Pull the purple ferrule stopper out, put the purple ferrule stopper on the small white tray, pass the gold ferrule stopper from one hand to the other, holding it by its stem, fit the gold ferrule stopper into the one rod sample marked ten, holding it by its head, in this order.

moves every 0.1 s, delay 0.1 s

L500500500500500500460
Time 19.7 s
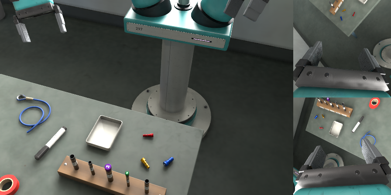C549 R429618413526577442404514476094 L562606417459576449477546586094

L495503496501500502460
L488507491503500504460
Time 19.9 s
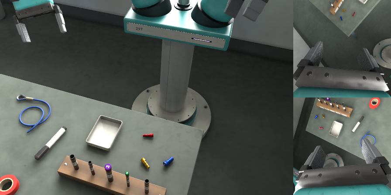C549 R429618413526577442404514476094 L562606417459576449477546586085

L480511485504500507460
L474514481505500509500
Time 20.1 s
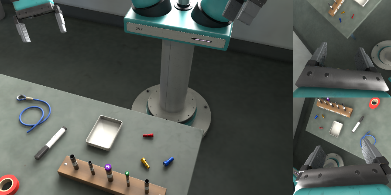C549 R429618413526577442404514476094 L557609414454575452475541588063

L471516478505499510500
L472515478504498510500
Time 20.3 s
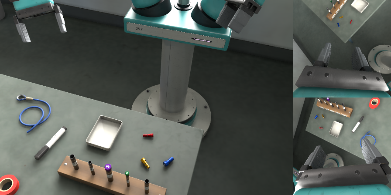C549 R429618413526577442404514476094 L553612410451574454472537589049

L473514478503496510500
L475514479502495509500
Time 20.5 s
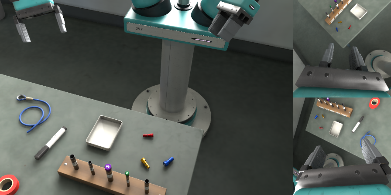C549 R429618413526577442404514476094 L545616404445570455467531589041

L474514479501494507500
L475513480500493506500
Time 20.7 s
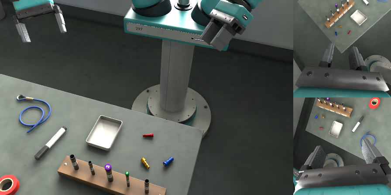C549 R429618413526577442404514476094 L541619401443568454463529588041

L475513480500492506500
L475514479500492506500
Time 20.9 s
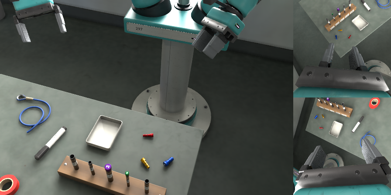C549 R429618413526577442404514476094 L534622395442564450455526585041

L475515478499491505500
L474516477499490505500
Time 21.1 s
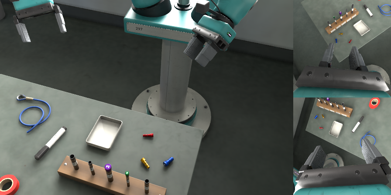C549 R429618413526577442404514476094 L530624391443563447451525583041

L472517475500488504500
L470518473500487504500
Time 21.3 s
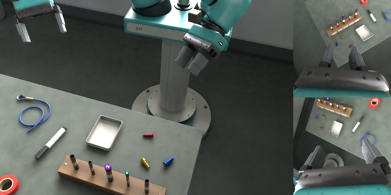C549 R429618413526577442404514476094 L525628386445560442443524579041

L468519472499485503500
L467521471500484502500
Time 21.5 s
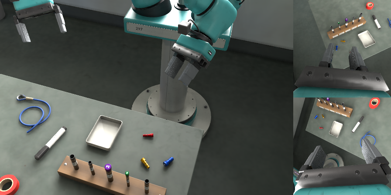C549 R429618413526577442404514476094 L516633378452558435432522570041

L467521471502483501500
L467521470503482501500
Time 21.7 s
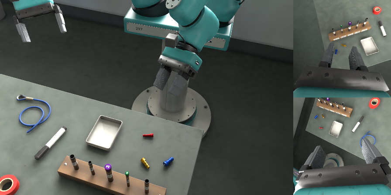C549 R429618413526577442404514476094 L511637373458558431426522564041

L467521471504482501500
L467521472505483501500
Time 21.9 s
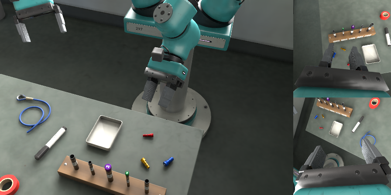C549 R429618413526577442404514476094 L504641367467560427418520553041

L469521473507484501500
L469521473509484502500
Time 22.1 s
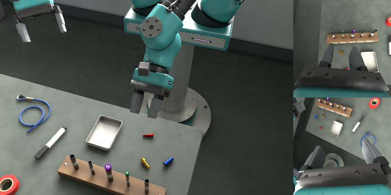C549 R429618413526577442404514476094 L495647359478564426410517541041

L469521474510485503500
L469520476511488504500
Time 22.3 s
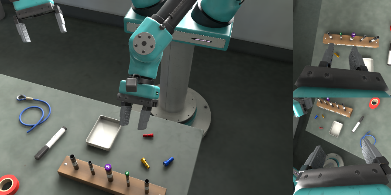C549 R429618413526577442404514476094 L490651355484568428407513533041

L471519478511490505500
L476516481510492505500
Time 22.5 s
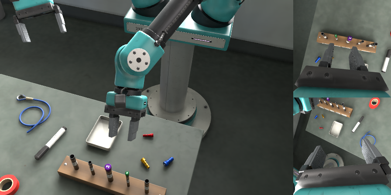C549 R429618413526577442404514476094 L484655350488573433404508526041

L481512485508495504500
L487508489506497504500
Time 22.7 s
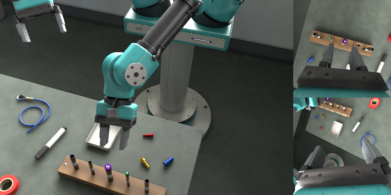C549 R429618413526577442404514476094 L479659346490578438402504521041

L493504494
L498501498500499501500
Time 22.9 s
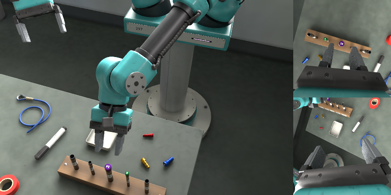C549 R429618413526577442404514476094 L476660344489580441402500519041

hold
L500500500
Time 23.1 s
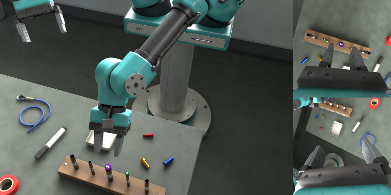C549 R429618413526577442404514476094 L476660344489580441402500519041

L500501499
L500507497
L500513495
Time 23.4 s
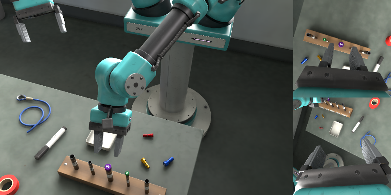C549 R429618413526577442404514476094 L476660343489580440402500519041

L499515493
L499515493
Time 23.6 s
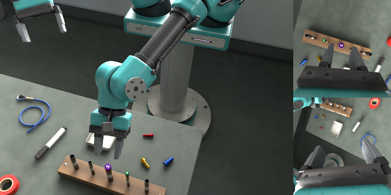C549 R429618413526577442404514476094 L476663342489580441402500519041

L499516493
L499515493
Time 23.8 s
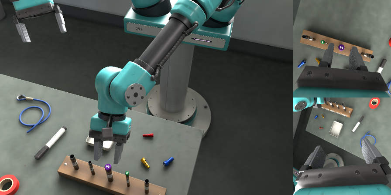C549 R429618413526577442404514476094 L476666341489580441402500519041

L499514493
L500512495
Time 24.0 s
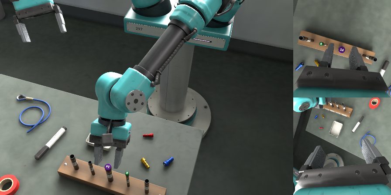C549 R429618413526577442404514476094 L475670339489580441402500519041

L500507497
hold
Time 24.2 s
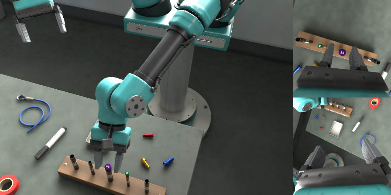C549 R429618413526577442404514476094 L476673338489580441402500519041

hold
L500499500500500500460
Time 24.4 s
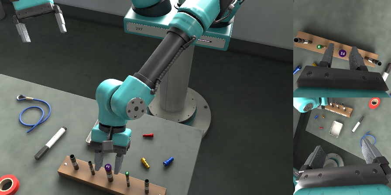C549 R429618413526577442404514476094 L476673338489580440402500519041

hold
hold
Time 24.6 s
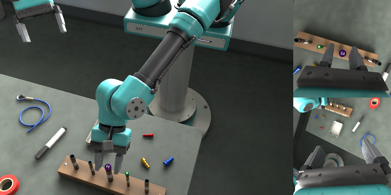C549 R429618413526577442404514476094 L476673338489580441402500519031

hold
hold
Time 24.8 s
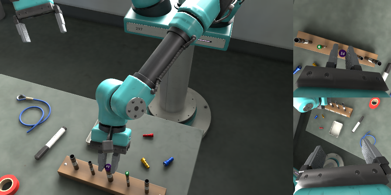C549 R429618413526577442404514476094 L475673338489580441402500519018

hold
hold
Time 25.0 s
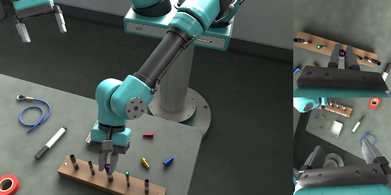C549 R429618413526577442404514476094 L475673338489580440402500519016

L501500500
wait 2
L501497500
L501493500
L501488500
L501484500
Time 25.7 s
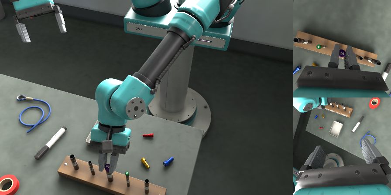C549 R429618413526577442404514476094 L475673338489580441402500519016

L501479500
L501476500
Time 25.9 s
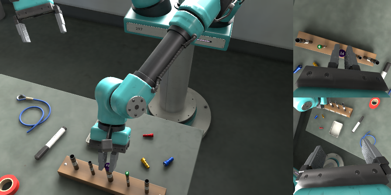C549 R429618413526577442404514476094 L475671338489580441402500519017

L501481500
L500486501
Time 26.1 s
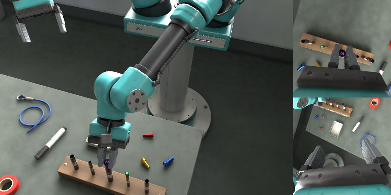C549 R429618413526577442404514476094 L475665338489580440402500519017

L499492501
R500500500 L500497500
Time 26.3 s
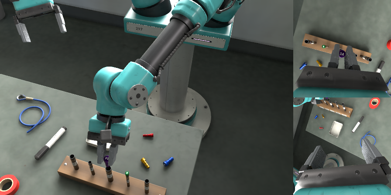C549 R429618413526577442404514476094 L475662338489580440402500519017

hold
hold
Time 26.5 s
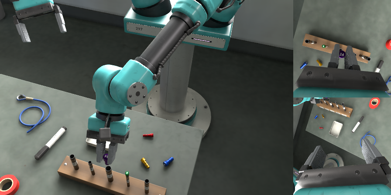C549 R429618413526577442404514476094 L475661338489580441402500519017

L498503509500499500500
L496506520500497500500
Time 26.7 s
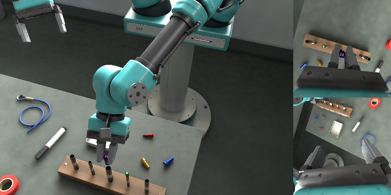C549 R429618413526577442404514476094 L475661338489580440402500518017

L494508531500495500500
L493511538500493500500
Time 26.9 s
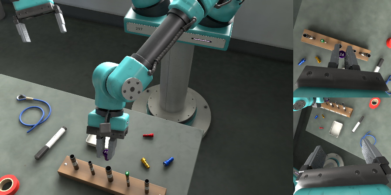C549 R429618413526577442404514476094 L474663344490579440401500516017

L492514544500492499500
L492514547500492499500
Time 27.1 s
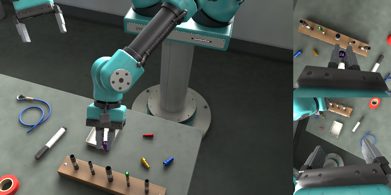C549 R429618413526577442404514476094 L472666355495579439400500509017

L491515548501492499500
L491516548501492500500
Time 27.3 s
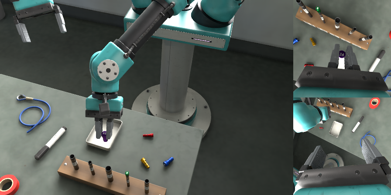C549 R429618413526577442404514476094 L471669363497579439400500505017

L492521543500493500500
L494525535500494499500
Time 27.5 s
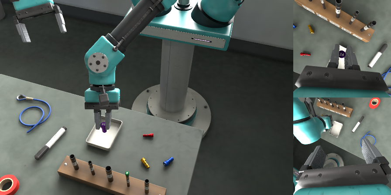C549 R429618413526577442404514476094 L469672373501579439400500499017

L496531522
L498531510500498500500
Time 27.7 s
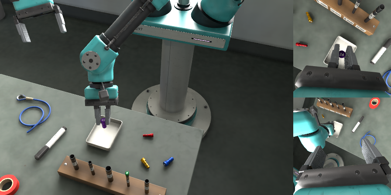C549 R429618413526577442404514476094 L467678380504579439400501495017

L499527503
L499519501
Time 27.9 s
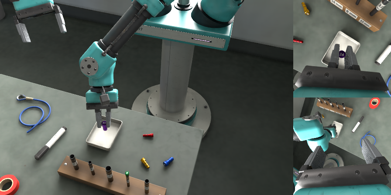C549 R429618413526577442404514476094 L467685381504579439400501494017

L500513500
L500509500
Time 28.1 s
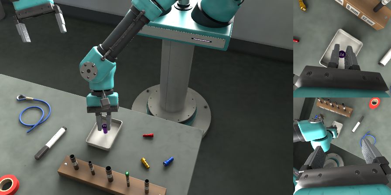C549 R429618413526577442404514476094 L467689381504579439400501494017

L500505500
hold
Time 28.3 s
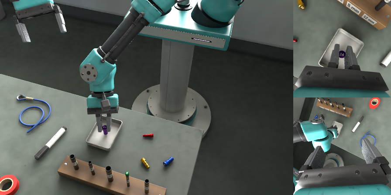C549 R429618413526577442404514476094 L467690381504579439400500494017

hold
L500503500501500500519
hold
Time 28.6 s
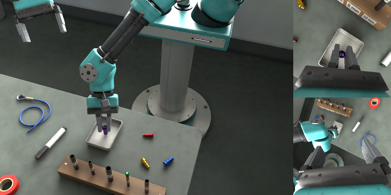C549 R429618413526577442404514476094 L467690381504579439400501494016

hold
hold
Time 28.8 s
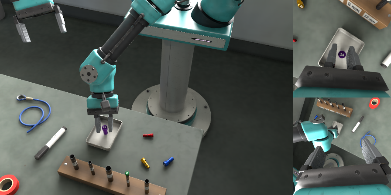C549 R429618413526577442404514476094 L467690381504580440400501494036

hold
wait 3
L500490501
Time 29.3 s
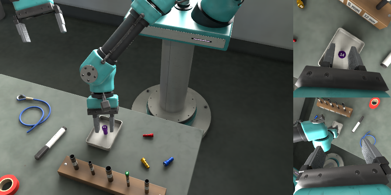C549 R429618413526577442404514476094 L467690381504580440400501494035

L501480502
L503473500499499500500
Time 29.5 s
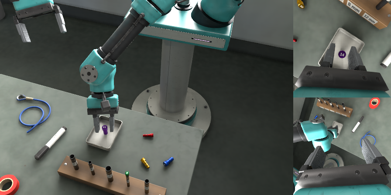C549 R429618413526577442404514476094 L467689381504580440400501494035

L507474496499497500500
L519484485499491500500
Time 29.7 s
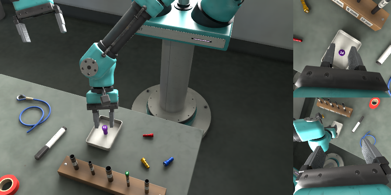C549 R429618413526577442404514476094 L468683381504579439400500493035

L531497473498486499500
L537506467498484499500
